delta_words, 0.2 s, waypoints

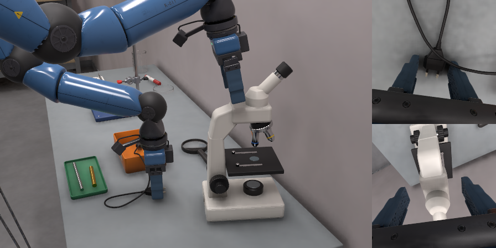R 93 308 864, 20 98 1, -6 0 100, 88. L -93 595 932, 0 100 0, -11 0 99, 50. Base. Camera 1411, -1 41 91, 100 3 0

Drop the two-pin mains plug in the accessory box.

R right 0 L left 1 close 35
